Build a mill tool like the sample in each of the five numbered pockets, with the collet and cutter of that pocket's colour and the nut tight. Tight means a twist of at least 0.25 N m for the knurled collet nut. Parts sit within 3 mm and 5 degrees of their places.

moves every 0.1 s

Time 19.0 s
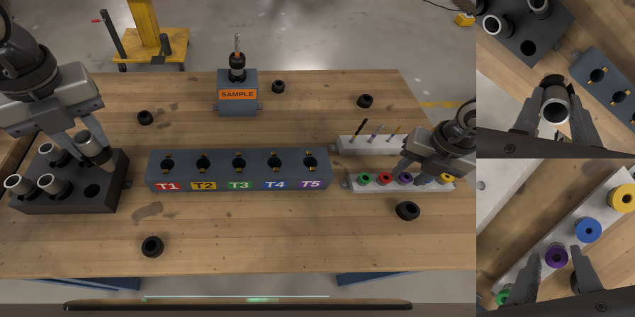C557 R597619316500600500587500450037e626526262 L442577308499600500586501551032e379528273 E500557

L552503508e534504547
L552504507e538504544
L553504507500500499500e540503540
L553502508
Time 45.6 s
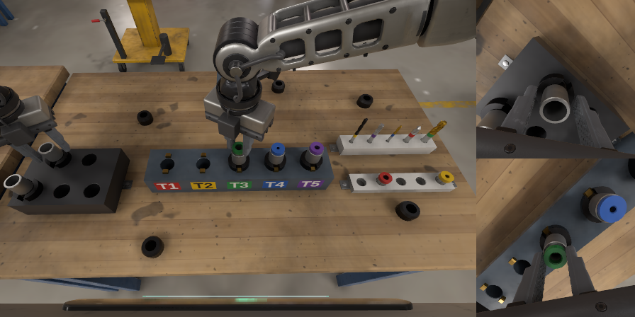C557 R500597322500600500588500453026e568520310 L395607325500600499585500552047e374530260 E500557

R500507500 L500502500
hold
hold
hold
R500502500500500500512 L500500500500500500460
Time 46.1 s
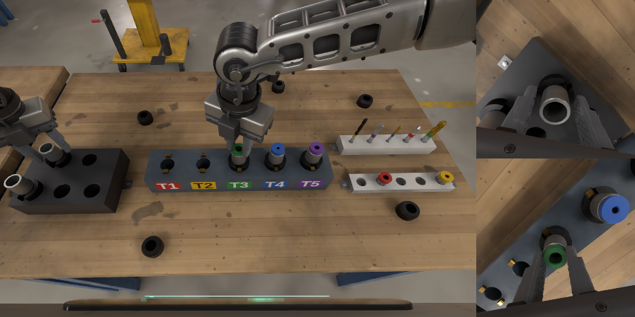C557 R500598322500600500588500453026e567521310 L395607325500600500585500552047e374530260 E500557

L500500500500500500460
L500500500500500500460
L501500500500500500490
R500496500 L501497500500500500490
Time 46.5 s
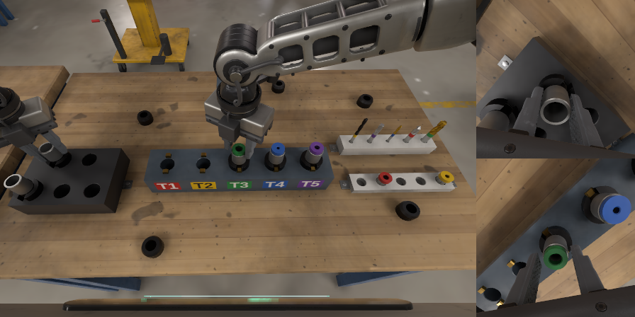C557 R500599322500600500588500453038e567521310 L396607325500600500585500552032e374530260 E500557

R500490500 L501491500500500500490
R505485500 L500479501
R514482499 L500466500
R528484499 L501455500
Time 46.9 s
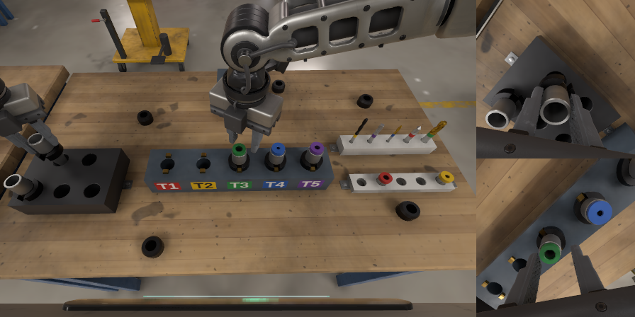C557 R504592322500600500588500453038e571517309 L396597325500600500585500552032e373528258 E500557

R542491498 L502449501
R552498498 L508451500
R555503498e546497479 L517459499
R555505497 L529472499
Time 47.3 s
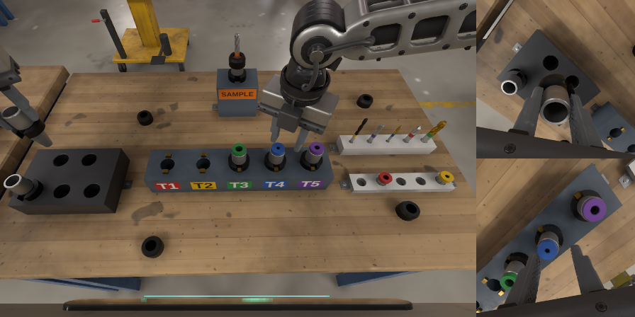C557 R526592321500600500588500453038e590515302 L401578324500600500585500552032e373524257 E500557

R555506497 L539488499
R555507498 L547499498e506499520
R555507498 L551504498e509499524
R555506498 L552505498e512500528
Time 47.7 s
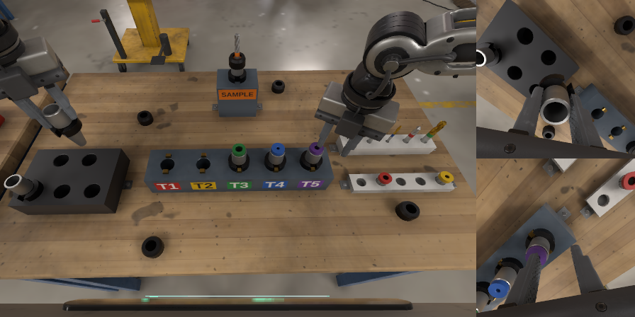C557 R550595320500600500588500453038e609517288 L421578324500600500585501552032e376524266 E500557

R555506497 L552505498e515501530
R555506498 L552505498e518500532
R555506498 L552505498
R555507497 L552505498
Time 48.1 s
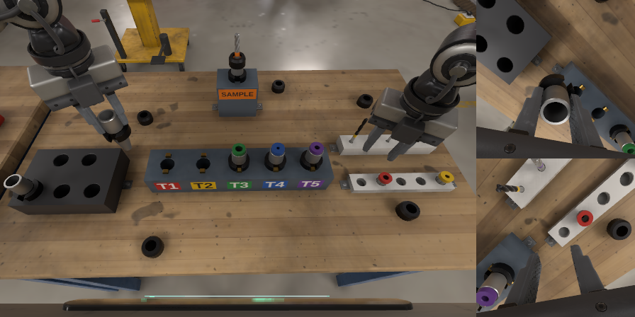C557 R571597319500600500588501453038e621519271 L441580323500600500585501552032e384524280 E500557

R555507497 L552505498
R555506498 L552505497
R554506498 L551505497
R554508498 L548505498
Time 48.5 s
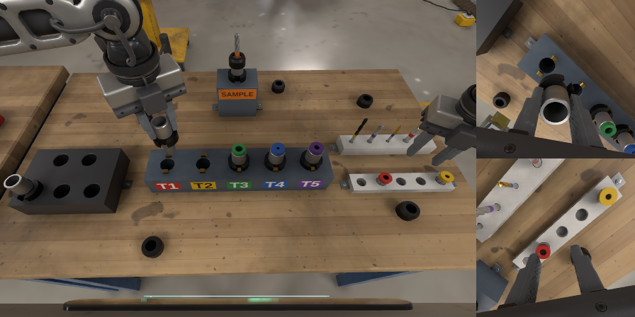C557 R595600318500600500588500453038e627523257 L464583322500600500585501552032e398527294 E500557

R554511498 L544506498
R550515498 L534508499
R544520498 L520509499e516502509
R531521499 L508506500
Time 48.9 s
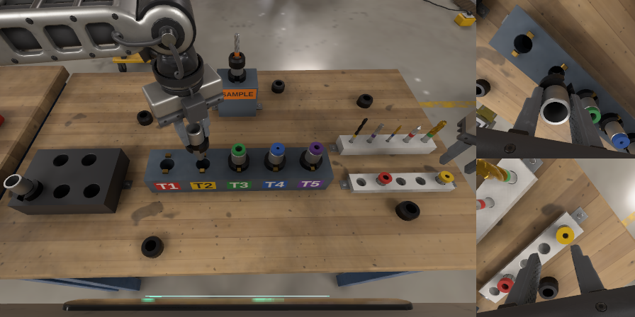C557 R619607317500600500588500452038e628525251 L479588321500600500585501552032e409529302 E500557

R516517499 L502502500
R506511500
R501505500
hold
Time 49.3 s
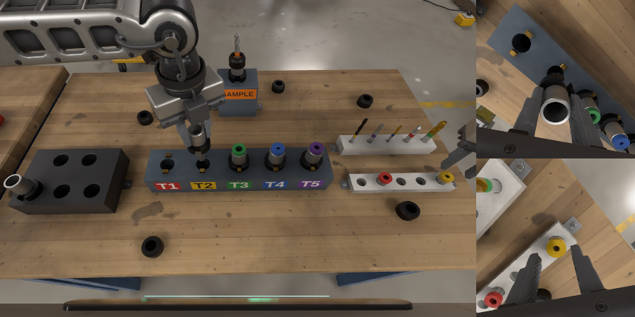C557 R622612317500600500588500453038e628525252 L480588321500600500585500552032e410529302 E500557

hold
hold
R500503500 L500504500
R500507499500501500500 L500511500
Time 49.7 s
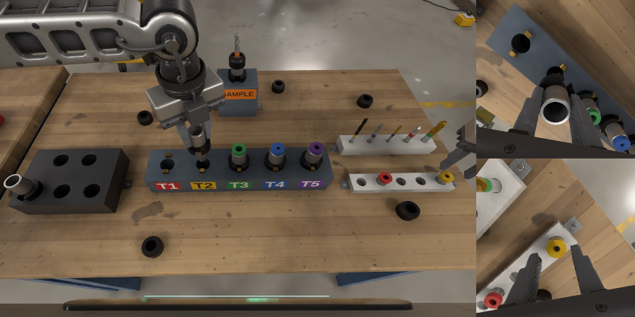C557 R622612317500600500588500453038e628525253 L479589322500600500585500552032e410529302 E500557

R500512499e499499507 L500520500500501500500
R500515499e499499508 L500527500
R500513500e498502506 L500526500
R500509500e499504503 L499521500
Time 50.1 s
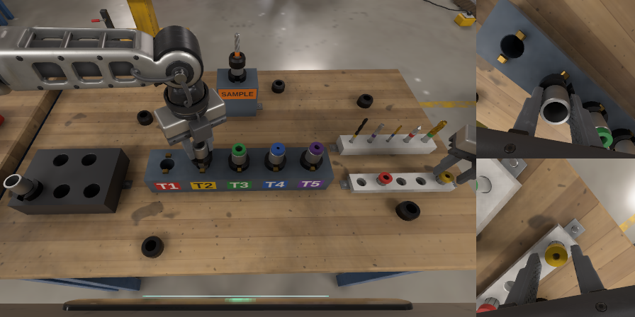C557 R622618317500600500588500452038e628526255 L480600322500600500586500551032e411534302 E500557

Re499504501 L499514500
R500501500 L500511499
L501508500
L500507500
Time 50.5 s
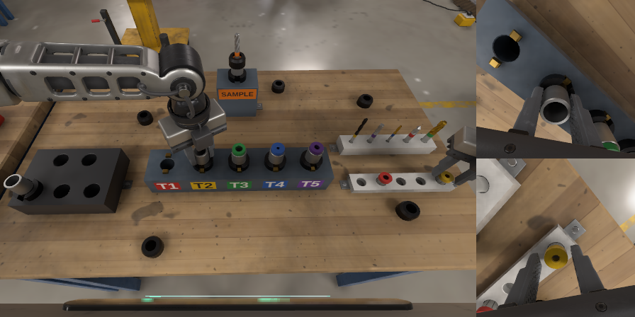C557 R622619317500600500588500452038e627527255 L480606322500600500586500551032e411537302 E500557

hold
hold
hold
R500500500500500500462 L499503500500500500512
hold
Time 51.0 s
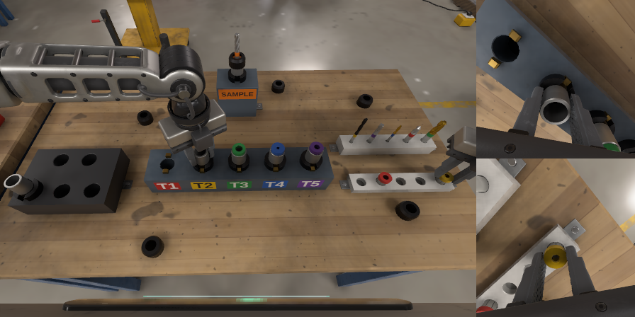C557 R622619317500600500588500452026e627527255 L479606322500600500586500551044e411538302 E500557

hold
hold
R500496500 L500496500
R500490500 L500490500
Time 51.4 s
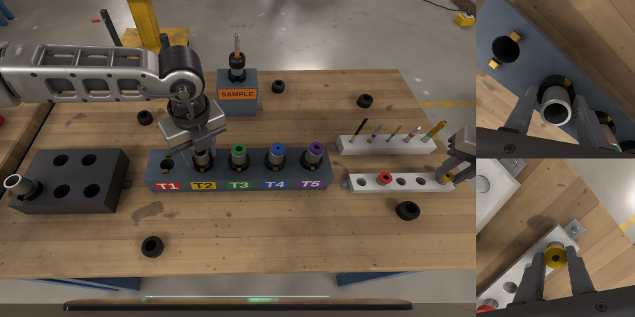C557 R622618317500600500588500452026e628526255 L479605322500600500586500551044e411538302 E500557

R498478501 L500481500
R495464500 L500472500
R486458500 L492471498
R473459501 L478478495
